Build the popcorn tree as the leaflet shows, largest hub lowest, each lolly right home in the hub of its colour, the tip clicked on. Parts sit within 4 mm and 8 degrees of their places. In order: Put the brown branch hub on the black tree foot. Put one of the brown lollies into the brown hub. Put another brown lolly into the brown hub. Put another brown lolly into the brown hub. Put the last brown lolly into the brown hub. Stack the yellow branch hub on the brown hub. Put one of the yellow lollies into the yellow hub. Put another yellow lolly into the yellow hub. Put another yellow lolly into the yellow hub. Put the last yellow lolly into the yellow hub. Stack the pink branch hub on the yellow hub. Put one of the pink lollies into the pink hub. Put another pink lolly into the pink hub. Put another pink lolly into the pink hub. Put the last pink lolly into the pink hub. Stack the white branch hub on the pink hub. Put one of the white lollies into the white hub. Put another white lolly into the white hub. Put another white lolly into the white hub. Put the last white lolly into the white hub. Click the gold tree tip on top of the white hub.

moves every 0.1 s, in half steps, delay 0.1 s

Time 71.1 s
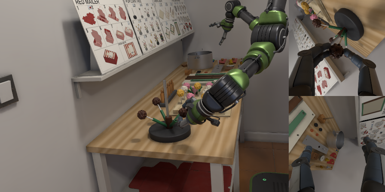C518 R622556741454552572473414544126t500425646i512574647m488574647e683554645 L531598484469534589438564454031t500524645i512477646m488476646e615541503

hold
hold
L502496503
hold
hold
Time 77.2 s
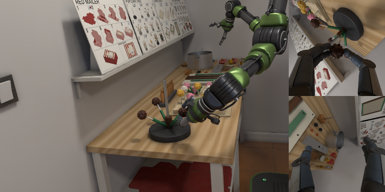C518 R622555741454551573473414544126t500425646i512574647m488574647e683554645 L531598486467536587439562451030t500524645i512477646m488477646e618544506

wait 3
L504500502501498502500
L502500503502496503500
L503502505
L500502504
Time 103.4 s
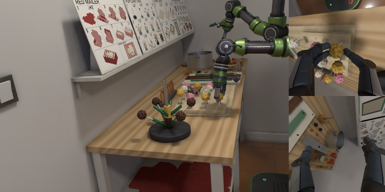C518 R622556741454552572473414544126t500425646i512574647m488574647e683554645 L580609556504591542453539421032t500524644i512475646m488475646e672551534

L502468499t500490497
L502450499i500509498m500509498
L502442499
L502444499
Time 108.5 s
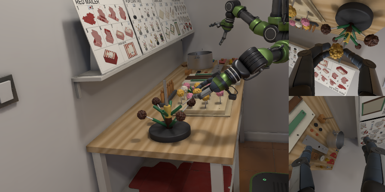C518 R622556741454552572473414544126t500425646i512574647m488574647e683554645 L549587507435547560443523421031t500524644i512476646m488476646e657553547

L497504499
L497504502500500500500
L497504502
L497502502
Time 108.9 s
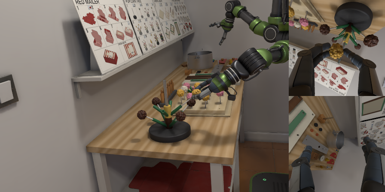C518 R622556741454552572473414544126t500425646i512574647m488574647e683554645 L548588507434547559444522420031t500524644i512476646m488476646e657553547

L496502500
L496502500
L496502500
hold
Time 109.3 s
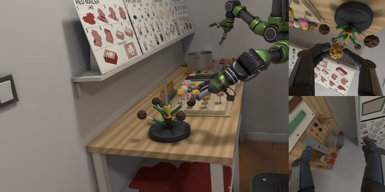C518 R622556741454552572473414544126t500425646i512574647m488574647e683554645 L547588507435547559444522420031t500524644i512476646m488476646e657553546

L500500500
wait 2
L494506502
L487512501500502500500
L477518501500506500500
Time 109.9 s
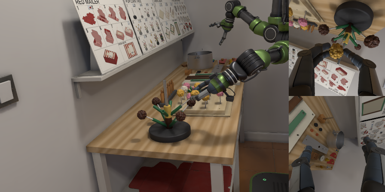C518 R622556741454552572473414544126t500425646i512574647m488574647e683554645 L546589507435547559444522420031t500524644i512476646m488476646e657553546

L473518498500508500500
L476518499500508500500
L480516499500508500500
L487510499
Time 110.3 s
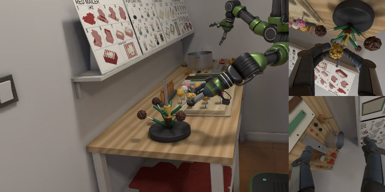C518 R622556741454552572473414544126t500425646i512574647m488574647e683554645 L542591508437547561441522422031t500524644i512476646m488476646e653554543

hold
Lt500491498i500509497
hold
hold
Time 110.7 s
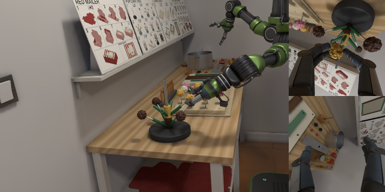C518 R622555741454551572473414544126t500425646i512574647m488574647e683554645 L541592507438547563439522424031t500523644i512476646m488476646e652554541

L500502500t500494499i500507498m500506499
L503500501t500498500i500502500m500502500
L503500501t500501500i500499500m500499500
Lt500502500i500498500m500498500
Lt500503500i500497500m500497500
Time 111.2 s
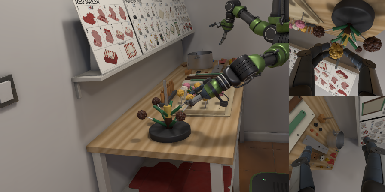C518 R622556741454552572473414544126t500425646i512574647m488574647e683554645 L541592507438547563439522424033t500524645i512475646m488475646e652554541

Lt500504500i500496500m500496500
Lt500506500i500495500m500495500
hold
Lt500504501
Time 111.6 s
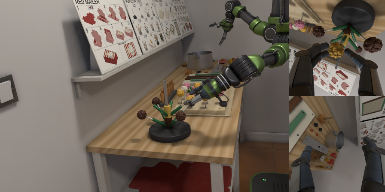C518 R622556741454552572473414544126t500425646i512574647m488574647e683554645 L541593508438547563439522424041t500529645i512471646m488471646e652554541

hold
L503494498
L505474492
L506452494499502498500t500502500i500497500m500498500
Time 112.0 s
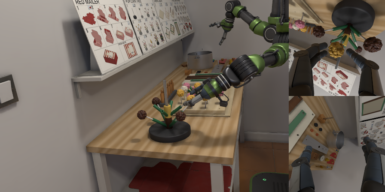C518 R622556741454552572473414544126t500425646i512574647m488574647e683554645 L541592507438547563439522424047t500533646i512469646m488468646e652554541

L501444531496506493500
L493450574491512487500m500498500
L490466618488516482500
L491478641487518480500
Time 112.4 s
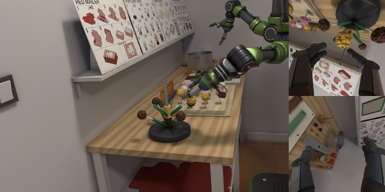C518 R622555741454552573473414544126t500425646i512574647m488574647e683554645 L541585513442551564438523425051t500535646i512466646m488467646e653554542

L502488654486518478500
L509494658486518478500
L520498656486518478500
L529504655488518477500
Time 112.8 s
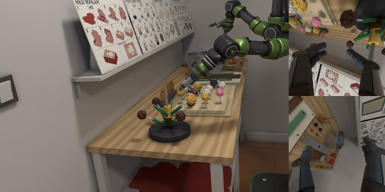C518 R622556741454552572473414544126t500425646i512574647m488574647e683554645 L541584536455562564434525429051t500535645i512466646m488466646e658553542

L537508653488520477500
L543514651486520475500
L547518650486520475500
L549524649485520476500
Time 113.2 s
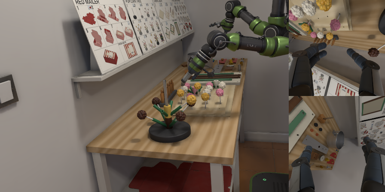C518 R622556741454552572473414544126t500425646i512574647m488574647e683554645 L546585559470572563430528434052t500535645i512466646m488466646e661553539

L550526648486520478500
L550532648486518478500
L549536647488518477500
L547540646488518477500
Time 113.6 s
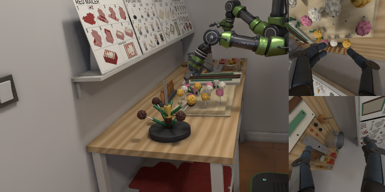C518 R622556741454552572473414544126t500425646i512574647m488574647e683554645 L554590582484579559428532438052t500535645i512466646m488466646e658554535

L540540636488518477500
L534540623489516479500
L529542596492512484500
L525542567
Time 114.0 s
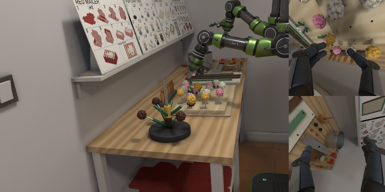C518 R622556741454552572473414544126t500425646i512574647m488574647e683554645 L560596603499584554426536442052t500535645i512466646m488466646e648554537

L518534539
L510522520
L506512506500502500500
hold
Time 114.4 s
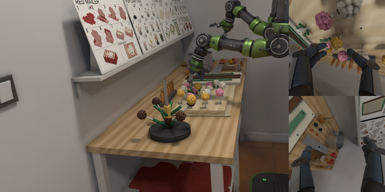C518 R622556741454552572473414544126t500425646i512574647m488574647e683554645 L562602610502585553426537444052t500535645i512466646m488466646e644554540

hold
hold
hold
hold
L505512504
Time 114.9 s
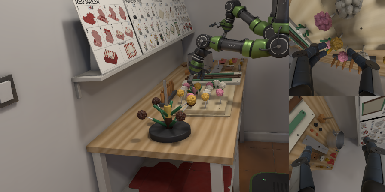C518 R622556741454552572473414544126t500425646i512574647m488574647e683554645 L563602610503585553426537444052t500535645i512466646m488466646e644554540

L508526509t500496500i500504500m500504500
L510538512t500497500i500502500m500502500
L509538513t500494499i500504500m500504500
L508530509t500499500i500501500m500501500
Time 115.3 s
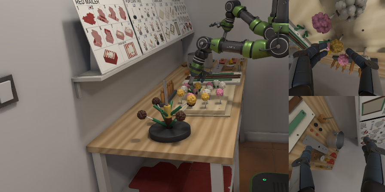C518 R622556741454552572473414544126t500425646i512574647m488574647e683554645 L563606611503585553426537444047t500532646i512468646m488469646e644554540

Lt500496499i500503500m500503500
Lt500501500i500502500m500501500
Lt500497500i500503500m500504500
Lt500496500i500510500m500510500
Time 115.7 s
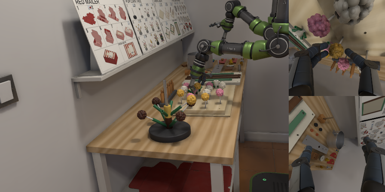C518 R622556741454552572473414544126t500425646i512574647m488574647e683554645 L564609612503585553426537444042t500529645i512470646m488471646e644554540

Lt500496500i500503500m500501500
Lt500497500i500502500m500502500
Lt500494499i500502499m500503499
Lt500494498i500504498m500506498
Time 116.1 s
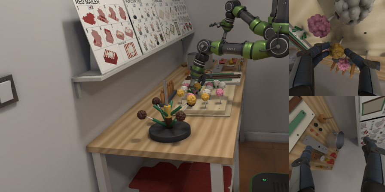C518 R622556741454552572473414544126t500425646i512574647m488574647e683554645 L564609612503585553426537444035t500526645i512474646m488474647e644554540

Lt500493498i500506498m500507498
Li500506499
Lt500493499
hold
Lm500507499
Lt500493498
hold
L502496499t500491497i500507498m500508498
L502482499t500490497i500508498m500509497
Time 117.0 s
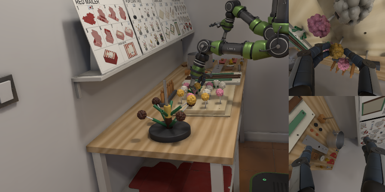C518 R622556741454552572473414544126t500425646i512574647m488574647e683554645 L564609612503585553426537444032t500524645i512476646m488476646e644554540

L502466499t500489497i500509498m500510497
L502450499t500490497
L502444499
L502444499
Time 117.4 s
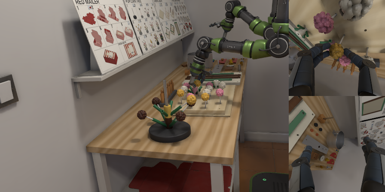C518 R622556741454552572473414544126t500425646i512574647m488574647e683554645 L564604612503585553426537444031t500524645i512476646m488476646e644554540

L502452499
L502468499
hold
L501492497
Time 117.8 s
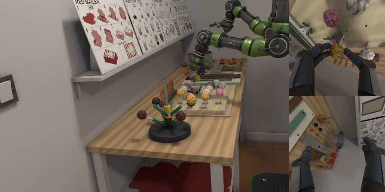C518 R622556741454552572473414544126t500425646i512574647m488574647e683554645 L564598612503585553426537444031t500524645i512476646m488476646e644554540

hold
hold
hold
L494488483493498504500
L484478465485496507500
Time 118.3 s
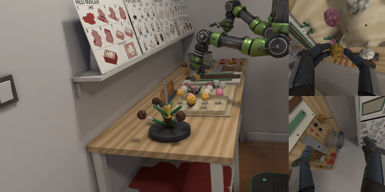C518 R622556741454552572473414544126t500425646i512574647m488574647e683554645 L564597612503585553426537444031t500524645i512476646m488476646e644554540

L471464440475494514500
L459454422467492519500
L451448406462490522500
L447448399458490523500
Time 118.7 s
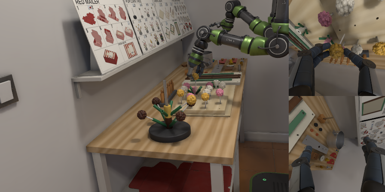C518 R622556741454552572473414544126t500425646i512574647m488574647e683554645 L560593605497590544426527439031t500524645i512476646m488476646e643554541

L446454394456488524500
L445458393454488525500
L445466393452488526500
L445472393452488526500
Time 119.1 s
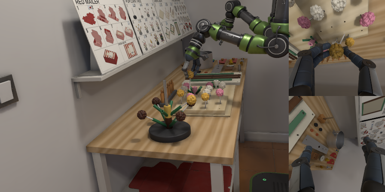C518 R622556741454552572473414544126t500425646i512574647m488574647e683554645 L552586589483596523427504431031t500524645i512476646m488476646e642554541

L445480393452488526500
L445488393454488525500
L445494393454488525500
L446500394454490525500
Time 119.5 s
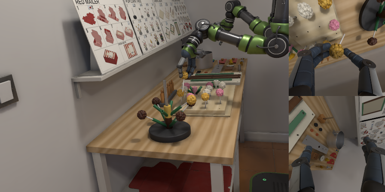C518 R622556741454552572473414544126t500425646i512574647m488574647e683554645 L542582573470595498433478429031t500524645i512476646m488476646e642554541

L450506404458490523500
L457512416464492521500
L466518429474494515500
L474522441
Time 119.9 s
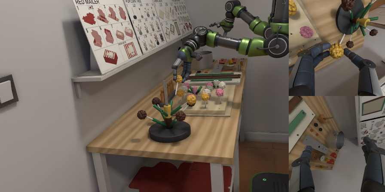C518 R622556741454552572473414544126t500425646i512574647m488574647e683554645 L534583557460588476441455433031t500524645i512476646m488476646e641554541

L485520458
L492516472
hold
hold
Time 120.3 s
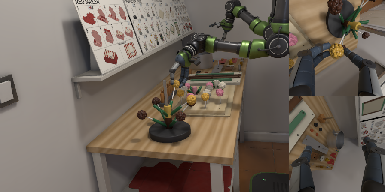C518 R622556741454552572473414544126t500425646i512574647m488574647e683554645 L530586550457585469443448436031t500524645i512476646m488476646e642554540

hold
hold
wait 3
L503496493501502502500
L502496489
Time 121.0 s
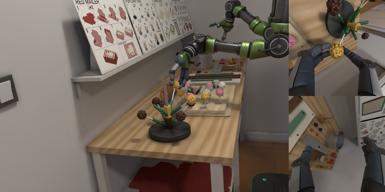C518 R622556741454552572473414544126t500425646i512574647m488574647e683554645 L530586549457585469443448436031t500524645i512476646m488476646e642554540

L501496487
L501500490501502502500
L500502493
L498504494
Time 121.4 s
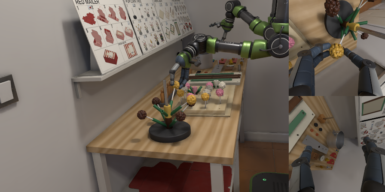C518 R622556741454552572473414544126t500425646i512574647m488574647e683554645 L530586547456585470443448436031t500524645i512476646m488476646e643554540

L498504494
L498504494
L498504494
L498502494
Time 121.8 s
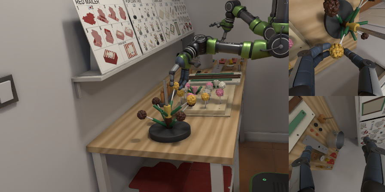C518 R622556741454552572473414544126t500425646i512574647m488574647e683554645 L530587547456585470443448437031t500524645i512476646m488476646e643554539

L500502496
hold
hold
hold
L499504491
